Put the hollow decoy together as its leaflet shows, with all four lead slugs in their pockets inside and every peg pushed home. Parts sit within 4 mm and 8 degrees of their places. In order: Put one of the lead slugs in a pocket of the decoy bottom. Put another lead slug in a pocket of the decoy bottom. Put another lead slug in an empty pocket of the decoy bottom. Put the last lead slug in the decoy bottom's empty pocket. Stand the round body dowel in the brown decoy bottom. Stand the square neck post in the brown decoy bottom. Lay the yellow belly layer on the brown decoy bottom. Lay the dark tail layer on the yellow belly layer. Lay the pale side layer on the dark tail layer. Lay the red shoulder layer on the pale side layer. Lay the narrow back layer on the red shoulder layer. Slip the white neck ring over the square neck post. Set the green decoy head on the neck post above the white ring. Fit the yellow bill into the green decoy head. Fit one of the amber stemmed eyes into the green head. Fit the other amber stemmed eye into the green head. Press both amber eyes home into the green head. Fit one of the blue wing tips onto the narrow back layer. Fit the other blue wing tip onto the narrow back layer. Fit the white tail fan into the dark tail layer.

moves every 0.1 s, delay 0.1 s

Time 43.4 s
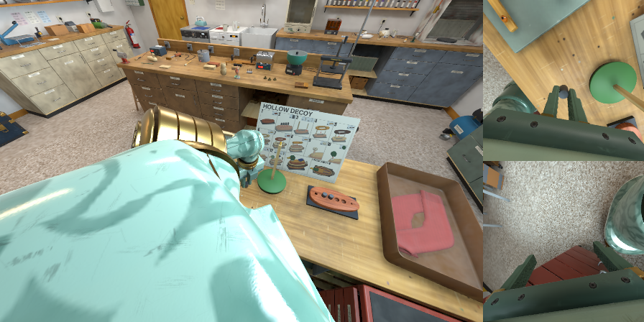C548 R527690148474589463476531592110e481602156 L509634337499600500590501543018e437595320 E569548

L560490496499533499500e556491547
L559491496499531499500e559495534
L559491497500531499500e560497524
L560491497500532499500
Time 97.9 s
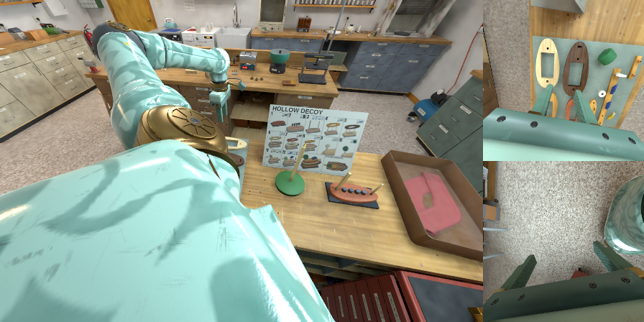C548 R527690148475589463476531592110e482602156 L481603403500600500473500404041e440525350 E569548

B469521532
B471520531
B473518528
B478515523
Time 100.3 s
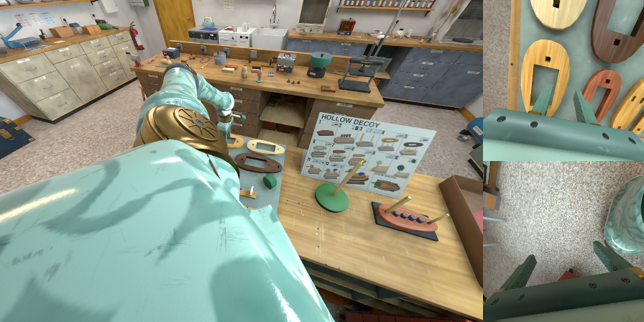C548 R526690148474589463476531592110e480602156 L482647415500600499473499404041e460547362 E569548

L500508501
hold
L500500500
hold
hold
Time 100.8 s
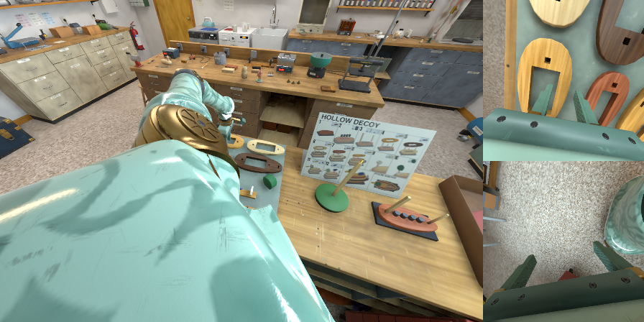C548 R526690148474589463476531592110e481602156 L482651416500600500473500404041e463550362 E569548

hold
L501505500
L502511499
L502515499
L501515500
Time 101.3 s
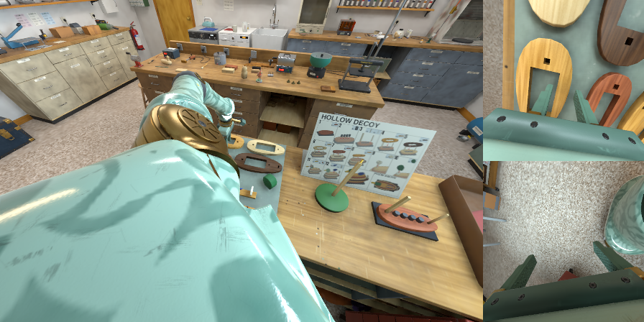C548 R527690148474589463476531592110e481602156 L482653416500600500473500404041e465552362 E569548

L500511500
L499506500
hold
hold
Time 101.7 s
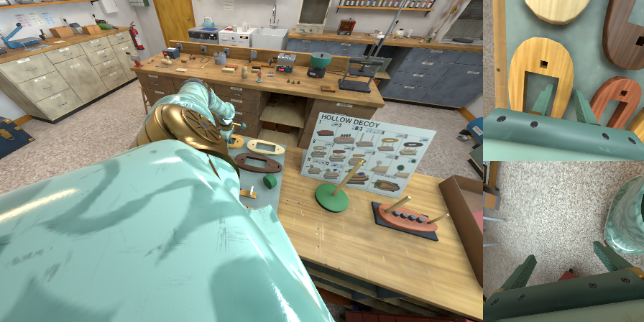C548 R526690148474589463476531592110e481602156 L483658416500600500473500404041e468557362 E569548

L501499500500500500460
hold
L500500500
hold
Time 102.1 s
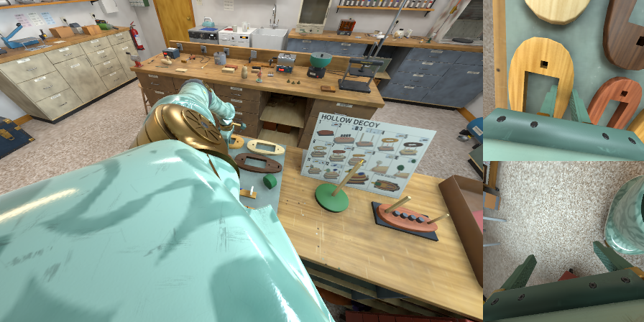C548 R526690148474589463476531592110e481602156 L483658416500600500473500404025e468557362 E569548

hold
hold
L500493500500501500500
L501486499500502500500
L508476495500509499500
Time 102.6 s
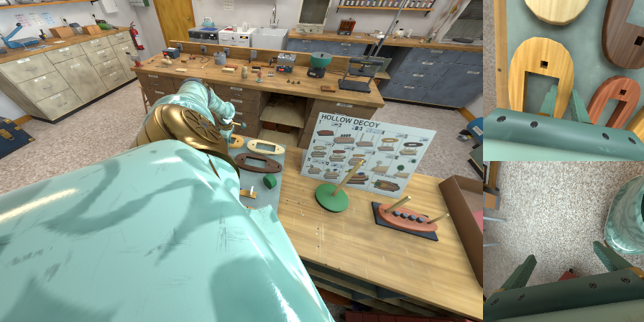C548 R526690148474589463476531592110e480602156 L483656416500600500472500404025e467556362 E569548

L517470489500518499500
L525467484500527500500
L531468481500533500500
L534470480500536500500
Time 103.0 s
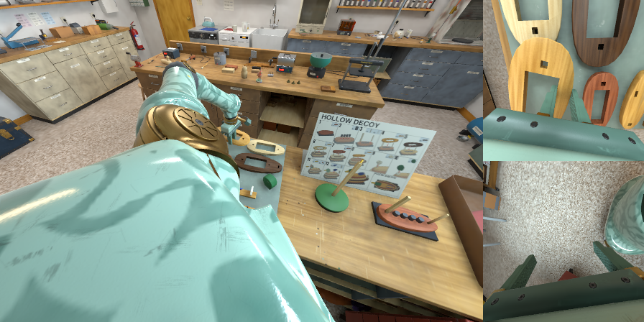C548 R527690148474589463476531592110e481602156 L491644411501600500444501417025e460546362 E569548

L535471479499537500500
L536471479499537500500
L535471479500536500500
L535471479500536500500
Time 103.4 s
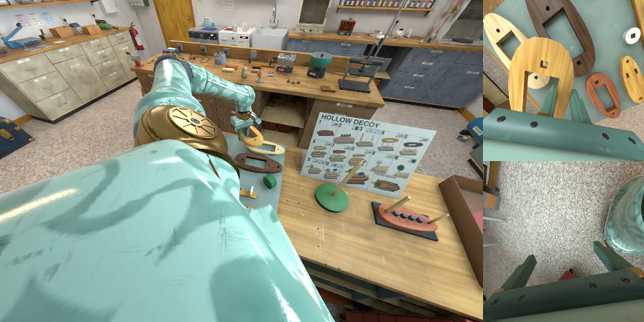C548 R527690148474589463476531592110e481602156 L506631402500600500409500459025e457541361 E569548

L535471479499537500500
L535472479499537500500
L535472479500536500500
L535472479500536500500
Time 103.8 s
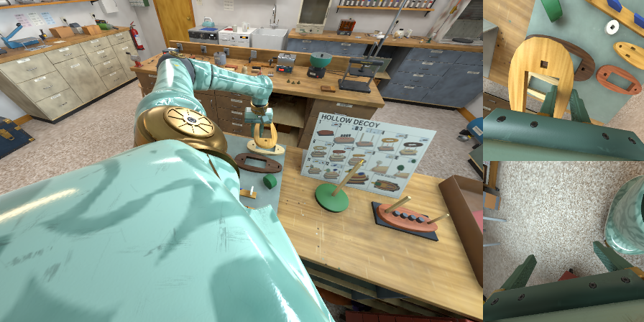C548 R527690148474589463476531592110e481602156 L519620394500600500400500506025e459541362 E569548

L535471478499536499500
L535471478499536499500
L535471479500536500500e522501505
L535471479500537500500e525500504
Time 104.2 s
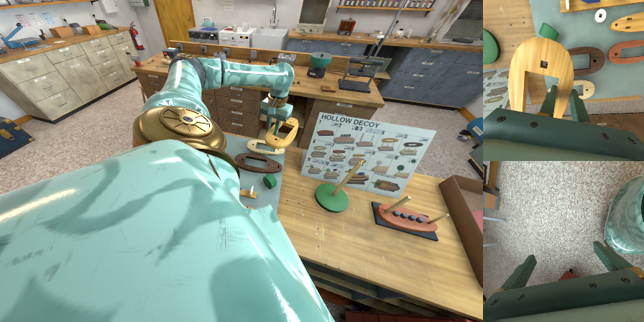C548 R527690148474589463476531592110e481602156 L536606384500600500422501563025e465542363 E569548

L535471479500536500500e529498504
L535472479500536500500
L535472480500536500500
L533473480499535500500
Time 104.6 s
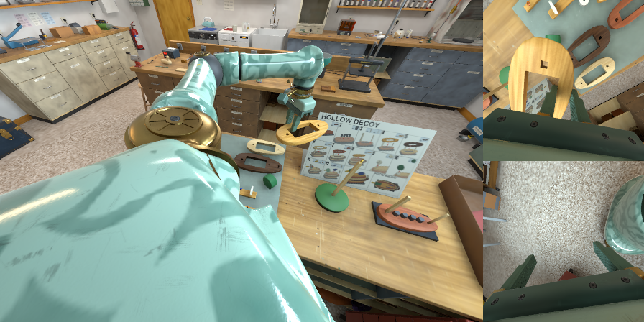C548 R526690148474589463476531592110e480602156 L550594375500600500467500594025e477542365 E569548

L531474481499532499500
L528479483500524499500
L524483485500516500500
L517490489500508500500
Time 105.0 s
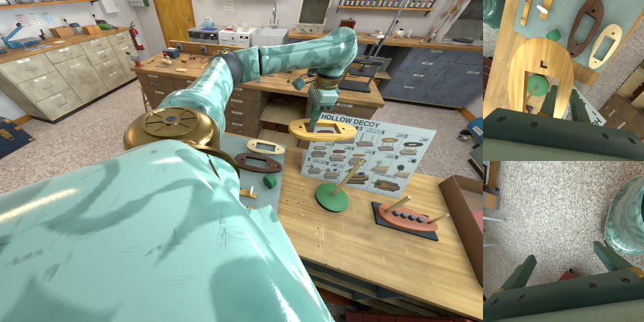C548 R526690148474589463476531592110e480602156 L562585368500600500506500600025e490541364 E569548

L512496492
L506500496
L503500498500500500500
hold
